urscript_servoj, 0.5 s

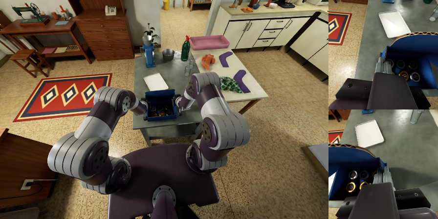R joints 1 11 66 89 -6 -33 -1, 518 -189 172, 73 3 -68, 8 -100 4, 7. L joints -22 13 66 82 24 -28 -14, 521 45 178, 73 -9 -68, -17 -98 -5, 3. Torso joints 798. Base. Camera 9 -13 859, 52 -9 -85, -17 -99 0
servoj([0.0260, 0.1966, 1.1472, 1.5515, -0.0962, -0.5808, -0.0233]) # right
rq_move(237) # right
servoj([-0.3897, 0.2238, 1.1483, 1.4232, 0.4102, -0.4957, -0.2479]) # left
rq_move(247) # left
set_torso([0.798])
set_base([0.000, 0.000, 0.0000])

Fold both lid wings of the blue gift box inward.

servoj([-0.1152, 0.2649, 1.3176, 1.5016, 0.2205, -0.9696, 0.0396]) # right
rq_move(240) # right
servoj([-0.5575, 0.3363, 1.2663, 1.3536, 0.6491, -0.8834, -0.0741]) # left
rq_move(240) # left
